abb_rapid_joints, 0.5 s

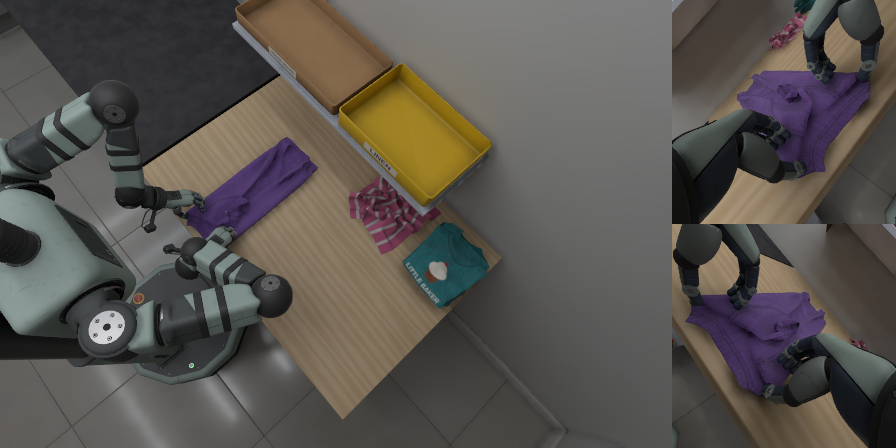R joints 81 33 66 141 64 67 -4, 330 -73 849, 2 16 -99, 97 24 6, 36, tips 12 15 105, 17 63 105, 3 63 105, -11 64 102. L joints 112 -11 30 140 38 64 31, 326 54 848, 1 -16 -99, -97 25 -5, 36, tips 12 -15 105, 17 -63 105, 3 -64 105, -11 -64 102. Torso joints 755. Base. Camera 317 -500 1963, 26 20 -95, 73 -68 6
T_ROB_R: MoveAbsJ [81.4,32.7,65.9,141.2,64.1,67.2,-4.4], vmax, fine, tool0;
T_ROB_R: g_MoveTo 35.6;
T_ROB_R: Set_thumb [12.4,15.1,104.7];
T_ROB_R: Set_index [17.5,63.3,105.1];
T_ROB_R: Set_middle [3.4,63.4,105.0];
T_ROB_R: Set_ring [-10.7,64.2,102.1];
T_ROB_L: MoveAbsJ [112.5,-11.1,30.2,140.3,38.1,63.9,30.7], vmax, fine, tool0;
T_ROB_L: g_MoveTo 35.9;
T_ROB_L: Set_thumb [12.3,-15.1,104.6];
T_ROB_L: Set_index [17.4,-63.5,105.1];
T_ROB_L: Set_middle [3.3,-63.7,105.2];
T_ROB_L: Set_ring [-10.8,-64.1,102.1];
Set_torso [755.3];
Set_base [0.0,0.0,0.0];

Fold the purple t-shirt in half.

T_ROB_R: MoveAbsJ [80.6,33.5,65.8,140.7,61.3,67.6,-7.9], vmax, fine, tool0;
T_ROB_R: g_MoveTo 35.4;
T_ROB_R: Set_thumb [12.6,15.0,104.3];
T_ROB_R: Set_index [17.4,63.4,105.0];
T_ROB_R: Set_middle [3.5,63.4,105.0];
T_ROB_R: Set_ring [-10.6,64.3,102.1];
T_ROB_L: MoveAbsJ [111.8,-11.4,29.9,139.8,38.3,64.1,30.8], vmax, fine, tool0;
T_ROB_L: Set_thumb [12.5,-14.9,104.6];
T_ROB_L: Set_index [17.4,-63.5,105.0];
T_ROB_L: Set_middle [3.3,-63.1,105.1];
T_ROB_L: Set_ring [-10.7,-63.9,102.1];
